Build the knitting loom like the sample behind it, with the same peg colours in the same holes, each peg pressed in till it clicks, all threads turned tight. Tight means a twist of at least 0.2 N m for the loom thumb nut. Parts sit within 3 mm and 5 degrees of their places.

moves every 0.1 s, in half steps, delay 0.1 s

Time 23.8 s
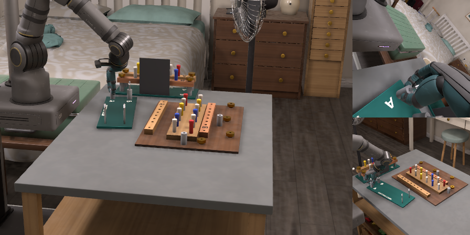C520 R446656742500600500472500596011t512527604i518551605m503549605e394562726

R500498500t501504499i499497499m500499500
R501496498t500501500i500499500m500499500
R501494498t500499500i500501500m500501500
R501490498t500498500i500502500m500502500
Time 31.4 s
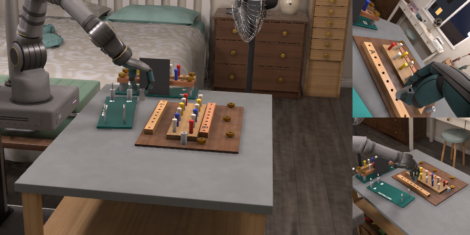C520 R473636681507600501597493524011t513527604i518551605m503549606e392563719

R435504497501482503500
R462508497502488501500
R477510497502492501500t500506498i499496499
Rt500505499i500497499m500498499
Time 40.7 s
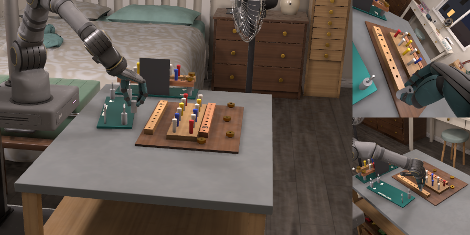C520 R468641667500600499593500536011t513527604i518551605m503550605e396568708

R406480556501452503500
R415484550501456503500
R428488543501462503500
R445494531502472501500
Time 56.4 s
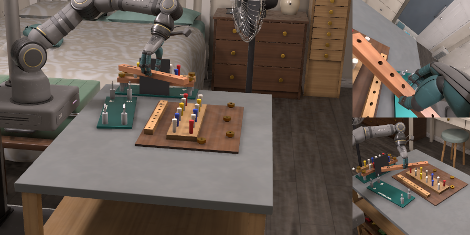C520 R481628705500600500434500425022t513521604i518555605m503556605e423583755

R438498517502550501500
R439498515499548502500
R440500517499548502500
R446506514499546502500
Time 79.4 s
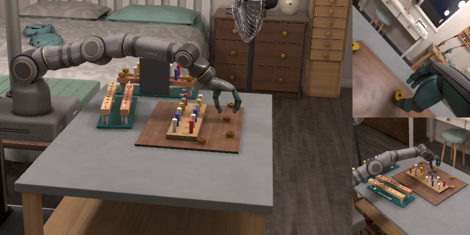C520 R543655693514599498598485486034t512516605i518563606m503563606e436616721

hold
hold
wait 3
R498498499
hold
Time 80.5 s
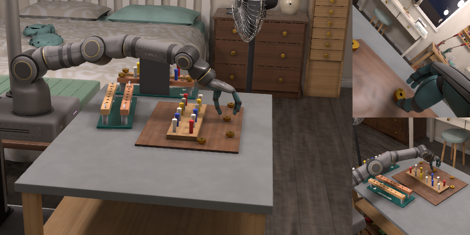C520 R543655693515599498598485486034t512516605i518563606m503563606e436616721

R498526504i500493500
R499526502t500506500i500494500m500494500
R500518500t500502499i500497499m500498499
Rt501506499i499494499m500497499
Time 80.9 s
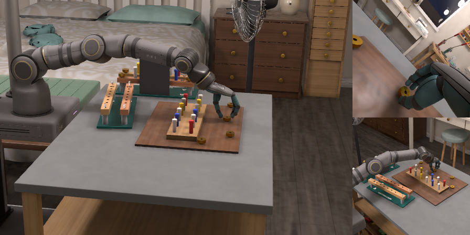C520 R543659693515599498598485486022t512522605i518556606m504557606e436614722

Rt501507498i499494498
Rt501508498i499493498
Rt501509498i500492498m500498499
Rm500497499
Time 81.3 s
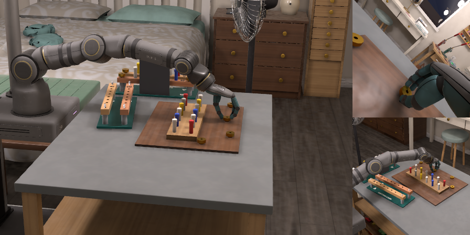C520 R543659693515599498598485486019t513523604i517555605m504555605e436614722

hold
R499502497
R498484499500498500500t500505499i499494499m500499500
R496464500500494500500
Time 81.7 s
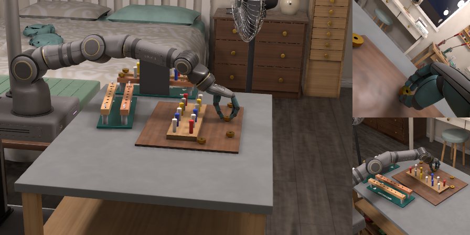C520 R543659693515599498598485486018t513524604i518554606m504555605e436614722

R489440504500482500500t500505499i500495499m500497500
R482424509500470500500t500507498i500495498m500496499
R468426515500462500500t500508498i500494498
R455436523500458500500t500507499
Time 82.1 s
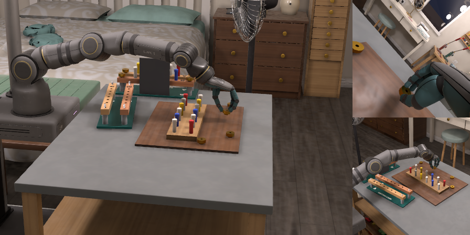C520 R541652694515599499599485493015t513525604i518552605m504554605e435612720

R439456533500456500500t500505499i500496499
R428474543500454500500t500504499i500497499m500498499
R418486549500452500500t500503499e445414507
R414492552500450500500
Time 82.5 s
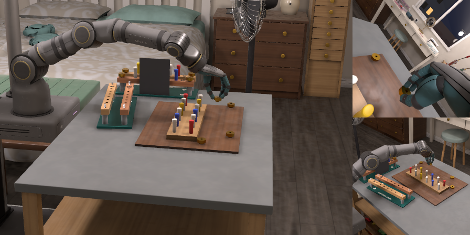C520 R533644698515599502597485517016t512525604i518552605m503554605e429600720

R415494550500450500500t500503500i500498500m500499500
R415496550502450501500t500503500i500499500
R416496548501450503500i500498500
R415496550501450503500
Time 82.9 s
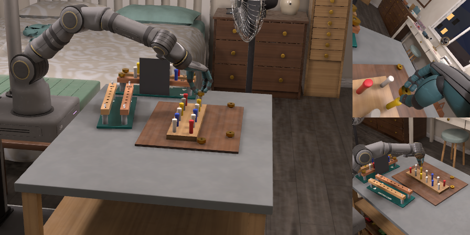C520 R519643707514599506589484544016t512524605i518552606m503554605e420589720

R416496548499450502500t500502499i499499499
R416496548500452500500
R416496548502452501500
R416496548501452503500i500501500
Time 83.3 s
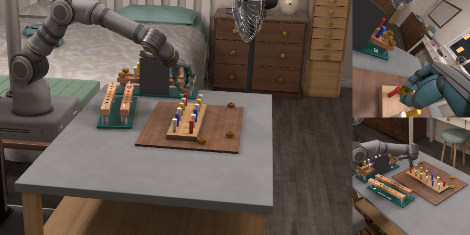C520 R505642715512599509573485567015t512525604i518551605m503554606e412583721

R414496547501450503500t500499501i500503501
R417496546499452502500
R439498533501464503500m500501500
hold
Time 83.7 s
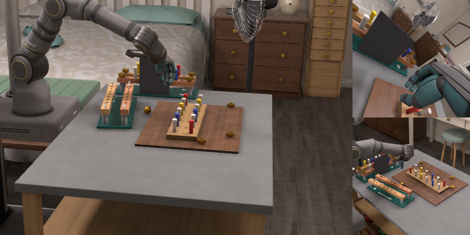C520 R492641724509599512552485584015t512525605i517553606m503553605e406578722

hold
hold
R501500498500500500500
hold
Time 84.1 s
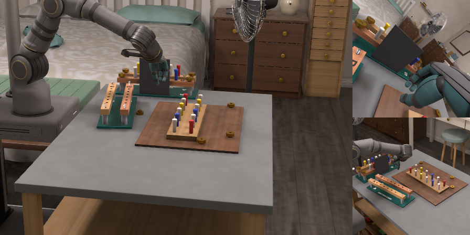C520 R487641726507599513545485588016t512525605i517554606m503554605e405578723

hold
R500486500
R500474500t500495500i500506500m500505500
R500468500t500493500i500507500m500507500
R500474500m500506500
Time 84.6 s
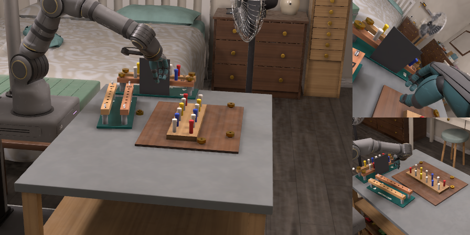C520 R487639726507599513545485588021t512523605i517556606m503556605e405577723

R500484500
R501492498
hold
hold
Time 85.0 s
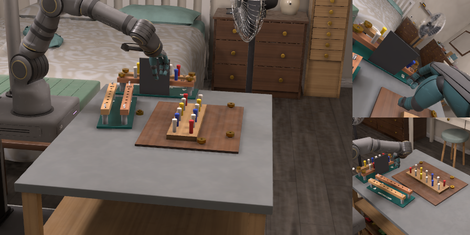C520 R487636726507599513545485588030t512518605i517560606m503561605e404577723

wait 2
Rt501497500i500504500m500496498
Rt500488501i498514501m500486489
Rt501479500i497523500m501478474
Rt500475498i496523498m502480466
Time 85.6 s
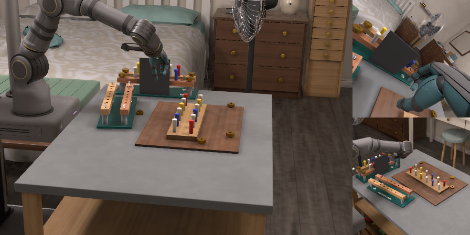C520 R487636726507599513545485588036t512512606i517569607m503552599e404577723

Ri497515497m502489471
Rt500489498
Rm500499493
Rm500500496
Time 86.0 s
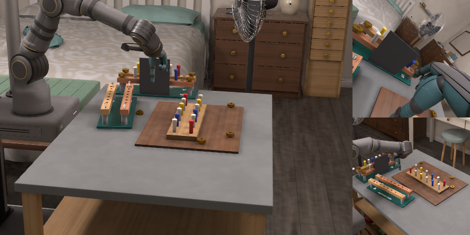C520 R487636726507599513545485588059t513490603i513588604m505536566e404577723

R499500497t500507501i500497501
R494508490500496504500t500512501i500492501m500501498
R489516481502490510500t500514501i500488501
R484526470504484520500t500513500i500488500
R478534463504478529500t500512500i500489500
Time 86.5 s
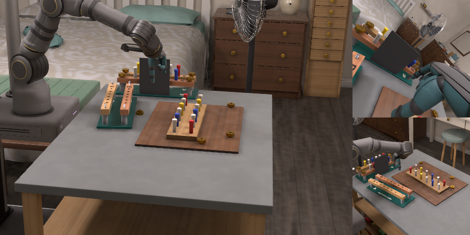C520 R487637725505599513543486589046t513500605i513580606m505537562e405578722

R476540457501474534500t500513500i500488500
R474542454499470538500t500507500i500489500
R474542454499470538500t500504500i500495500
R475542456499470538500t500502500i500497500
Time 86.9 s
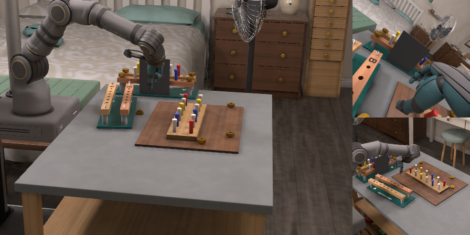C520 R482643719486598514533491594025t513514605i513566605m505537562e413584718

R478540463497472534500t500498500
R482538469497476530500t501511498i501486497m500500499
R486530478496482522500t500501500i500499500m500500501
R490524484497486516500t501514498i501488498m500500499
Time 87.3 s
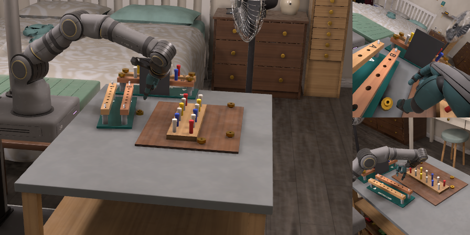C520 R478650712465593509518497598021t513515604i513561605m505537562e422595713

R495516493497490510500t499497500i499506501m500500501
R497510496499494506500
Rt499493501
hold
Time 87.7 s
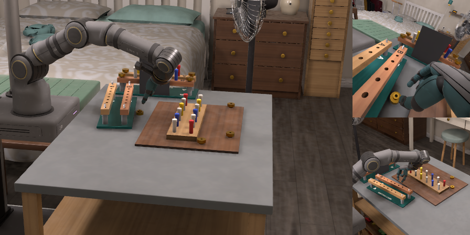C520 R476653710458590505512500599016t513520604i513559605m505537562e426599713

hold
R496514500
R489528499
R484542501
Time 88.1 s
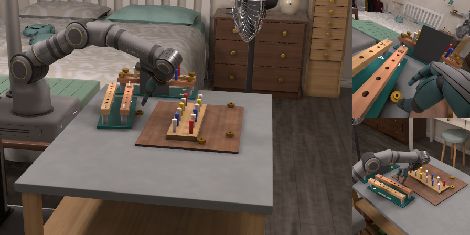C520 R476654710457590505511500599021t512516605i513562605m505537563e426600713

R481548502
R483542503
R487534500
R491520500
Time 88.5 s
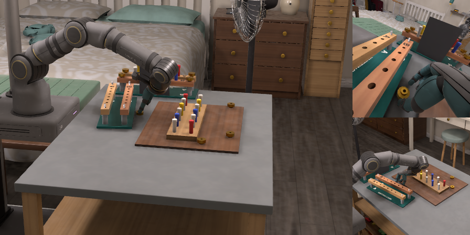C520 R473662710457590505511500599021t512516605i513562605m505537563e425599712

hold
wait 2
Rt501504500i500498500
Rt500506500i500496500
Ri500496500
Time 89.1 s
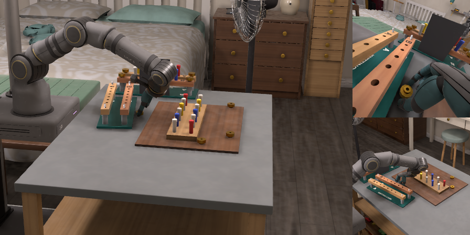C520 R472663710457590505511500599021t512516605i513562605m505537563e425598712

Rt500506500i500496500
Rt500505500i500496500
Rt500505500i500496500
Rt499506500i499500500
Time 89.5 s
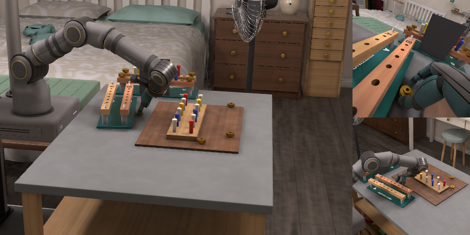C520 R472663710457590505511500599014t513521605i513558605m505537563e425598712

Rt499505499i500497499m500500499
Rt500508497i501493498m500500497
Rt500508497i502491498
Rt499509497i501491498m500500497
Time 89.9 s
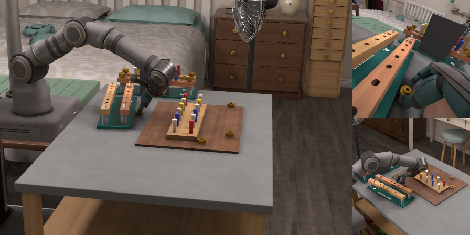C520 R472663710457590505511500599012t514522605i513557605m505537562e425598712

Rt499506499i501494499m500500497
Rt499505499i500496499
Rm500500497
Ri500495499
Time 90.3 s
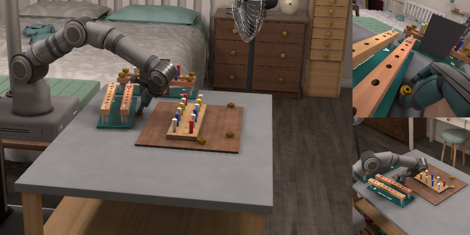C520 R472663710457590505511500599012t514522604i513556605m505537558e425598712

Ri501496499m500500499
hold
hold
hold
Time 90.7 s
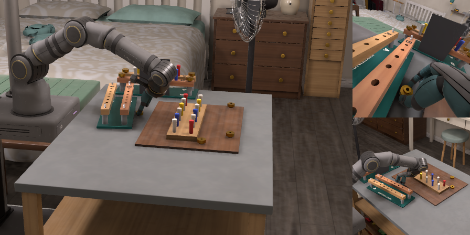C520 R472663710457590505511500599012t514522604i513557605m505537556e425598712

hold
R500496500m500500501
R503478499
R503458499501502498500
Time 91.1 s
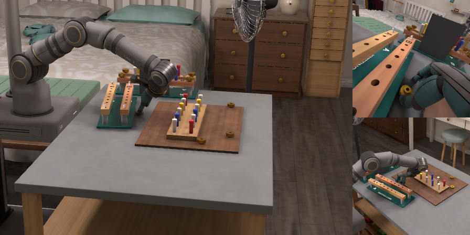C520 R472663710457590505511500599012t513522604i513557605m505537557e425598712

R502452496498512490500
R502458496497524483500
R503468495494532475500
R503474495494536472500
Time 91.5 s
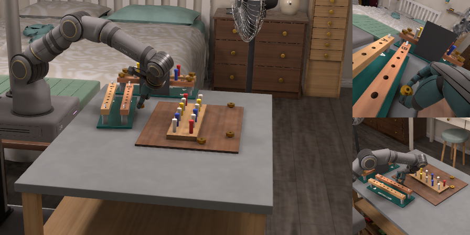C520 R473657710463593507519500598012t513522604i513557605m505537557e422594713

R505476494492538471500
R508478493490540471500
R511480492489540472500
R513484491486540473500
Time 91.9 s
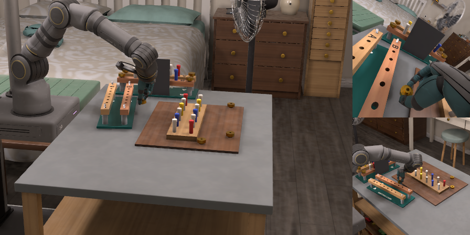C520 R475653709480598509540500592012t513522604i513557605m505537557e413585715

R515486492486538475500
R518490491484538474500t501504499i500495499
R518492491481538475500
R518494491481540475500
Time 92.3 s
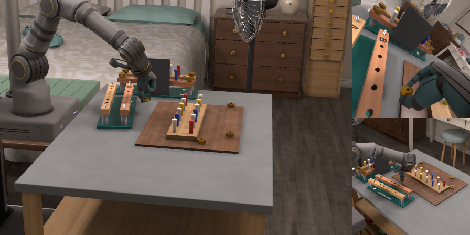C520 R478651707496600503559500581012t513522604i513557605m505537557e404578719

R518496491480540477500
R520498492477540478500
R521500493477538480500
R521500493476538481500
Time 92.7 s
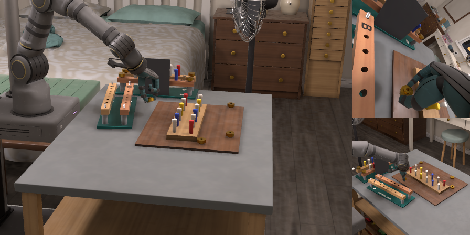C520 R481651706509599491576500565012t514522604i513557605m505537557e397574724

R521500493475538483500
R521502494474538485500
R521504494473540487500
R520506492472540489500
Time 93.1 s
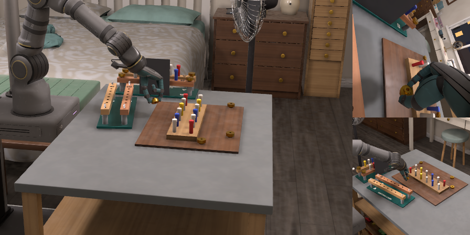C520 R485651704514596474588500547012t514522604i513557605m505537557e392571729

R520508492472536489500
R519508494474534489500t500505499i501495499
R520508496476530490500t500506499i501494499m500500499
R519512498477530493500t500507499i501493499
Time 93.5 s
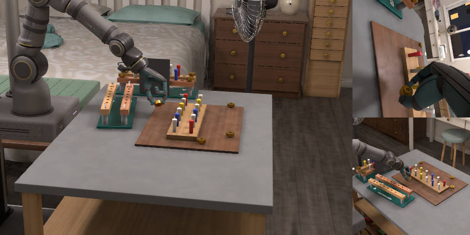C520 R487652702511589457596501528012t514522604i513556605m505537557e392571732

R517512497478530496500m500500498
R516514499475532497500
R515512496471534495500t500508498i501492498m500501498
R514512498469536496500e550556634
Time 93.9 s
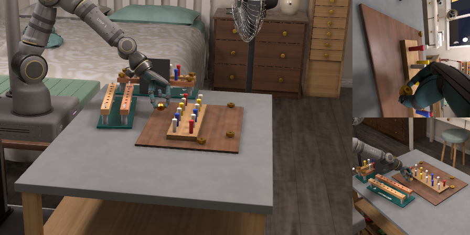C520 R490655701505583445599502511011t514523605i513556605m506537555e398573743

R512512499470534497500m500501498
R509512500474530498500i501492498
R504512500480524499500t500506499i501494499
R504510500487516500500t500504499i500496499m500499501
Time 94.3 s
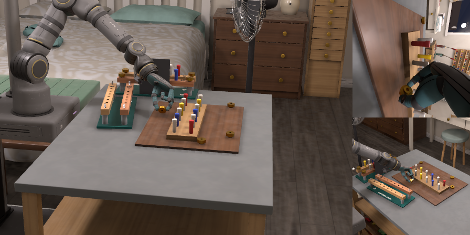C520 R491657701494573432600500492012t514523604i513556605m506538553e406582763

R502508501491510500500m500499502
R501504498496506500500m500499503
hold
hold
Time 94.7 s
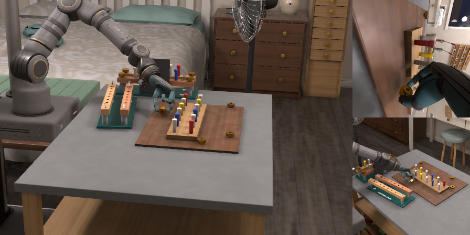C520 R491658701490570429599500486012t514522604i513556605m506537555e408587769

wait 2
R500506500
R500510500
R501514498
R501514498
